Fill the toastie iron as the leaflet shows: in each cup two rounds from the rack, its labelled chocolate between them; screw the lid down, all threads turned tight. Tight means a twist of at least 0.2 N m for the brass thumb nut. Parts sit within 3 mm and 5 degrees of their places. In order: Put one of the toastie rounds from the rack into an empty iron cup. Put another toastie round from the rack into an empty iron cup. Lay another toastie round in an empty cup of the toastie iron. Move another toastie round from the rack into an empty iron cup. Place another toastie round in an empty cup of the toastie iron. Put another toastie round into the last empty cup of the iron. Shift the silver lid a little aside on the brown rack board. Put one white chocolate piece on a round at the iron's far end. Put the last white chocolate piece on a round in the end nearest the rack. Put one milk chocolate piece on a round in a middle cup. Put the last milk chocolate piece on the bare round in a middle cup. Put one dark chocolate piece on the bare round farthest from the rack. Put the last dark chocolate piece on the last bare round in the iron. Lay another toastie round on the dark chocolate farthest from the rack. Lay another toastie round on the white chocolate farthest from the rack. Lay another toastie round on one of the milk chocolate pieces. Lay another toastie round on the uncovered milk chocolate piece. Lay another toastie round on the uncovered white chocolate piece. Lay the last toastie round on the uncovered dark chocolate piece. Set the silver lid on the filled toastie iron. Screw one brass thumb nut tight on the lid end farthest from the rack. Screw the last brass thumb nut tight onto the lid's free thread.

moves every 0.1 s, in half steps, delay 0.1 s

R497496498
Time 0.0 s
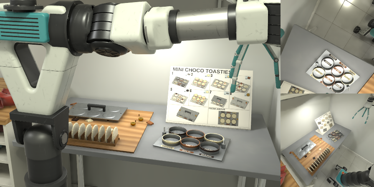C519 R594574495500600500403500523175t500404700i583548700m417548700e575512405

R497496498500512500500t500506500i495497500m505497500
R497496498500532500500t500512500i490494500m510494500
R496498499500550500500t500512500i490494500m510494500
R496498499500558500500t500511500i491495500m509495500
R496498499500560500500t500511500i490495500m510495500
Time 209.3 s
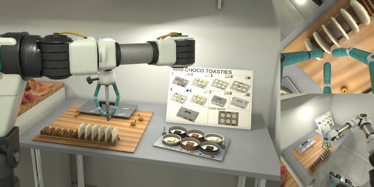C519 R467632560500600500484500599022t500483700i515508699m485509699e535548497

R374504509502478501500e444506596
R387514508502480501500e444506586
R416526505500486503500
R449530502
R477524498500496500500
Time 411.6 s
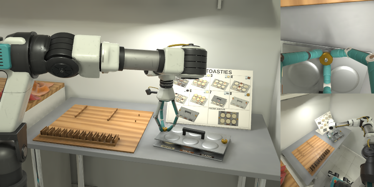C519 R534654574499600499572501570019t500483699i512507698m484509699e543555486

hold
Rt500520493i475495490m524475486
R498498496500502500500t500524491i471492488m529472483
Ri470492487m529471482
R498500496500504500500t500524491
R498500496500504500500
R498500496500508500500
R498500499500514500500
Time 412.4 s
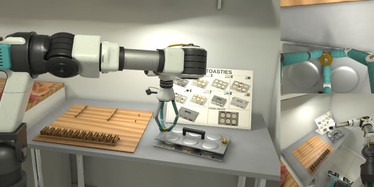C519 R534654574499600499572501569018t500484698i512506698m484509699e543555486

R498500499500518500500
R498500499500518500500
R497500498500518500500i470494488
R497500498500518500500
R497500498500516500500
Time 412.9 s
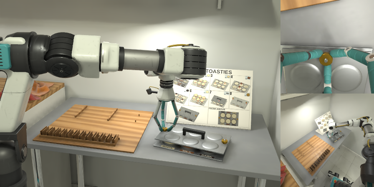C519 R534654574500600499581501559018t500483698i509509698m485509699e543555486

R497498498502512501500i474490489
R497498498502508501500i478485490m527470483
R497498498500508500500i482483491
R494498498500508500500i491479493
R494498498500508500500
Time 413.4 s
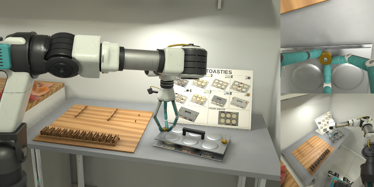C519 R534654574499600500584501554019t500482699i501514696m486508698e543555486

R494498498500510500500i492479493
R494498498500514500500t499527490i492478493
R494498498500516500500t499527490i493478494m525472484
R494498498502518501500
R494498498502518501500t499528490i493478494m523473485
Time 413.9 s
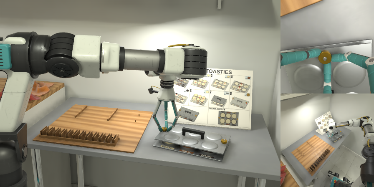C519 R534654574499600499589501546017t500480699i505511697m488507698e543555486

R493498500500518500500
R493500500500518500500t499529490i492478493
R493500500500518500500t499529490i492477493m520474486
R494498501500518500500
R494498501500518500500t499530489i492477493m518473486
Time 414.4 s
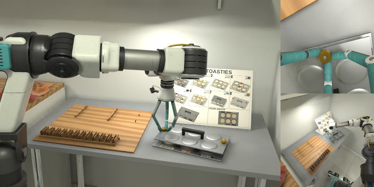C519 R534654574499600499594501533017t500479699i509509698m491508698e543555486

R494500501500518500500
R493498500503516500500t499530489m516474487
R493498500503512500500
R493500502t499530489i487476490m519480488
hold
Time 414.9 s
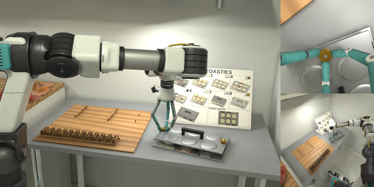C519 R534654573499600500597501523018t500479699i512508699m489503697e543554485

Rt499530489i486475490m518481489
R494498501500500500500
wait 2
R496488499t500523493i488482493m514487493
R496476499t500508498i496494498m505495498
R497462500t500499500i501500500m499500500
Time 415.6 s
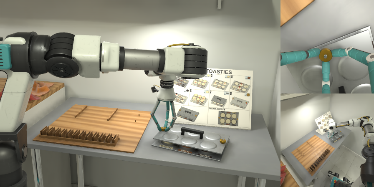C519 R534654574499600500597501523019t500479699i514507699m489504698e543554485

R497452500501500498500t500499500i501500500m499500500
R497460500t500498500i501501500m499501500
R497482498t500494500i507505500m491506501
Rt500496500m491507501
Rt500499500i505504500m493507501
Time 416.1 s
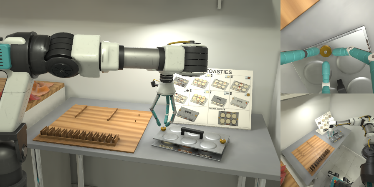C519 R534648574500600500597500523033t500474699i520511699m482508698e543552485

Rm497504501
R497498498
R491508498
R488520499m499501500
R488530499
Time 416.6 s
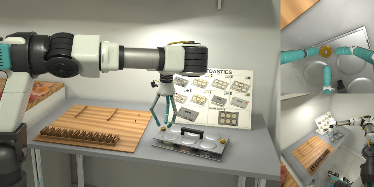C519 R533648574500600500597500523036t500475699i521512699m479512699e543552485

R493530500
R497520498
hold
hold
R497498498t500502500i499499500m502499500
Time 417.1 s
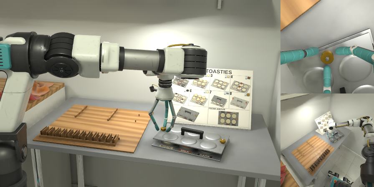C519 R532653574500600500597500523037t500475699i521512699m478513699e543555486

Rt500508500i494496500m507496500
Rt500503500i499499500m502499500
Rt500504499i494497499m506497499
Rt500501500i499500500m501499500
Rt500504501i497498501m503498501
Rt500503501i501501501m499501501
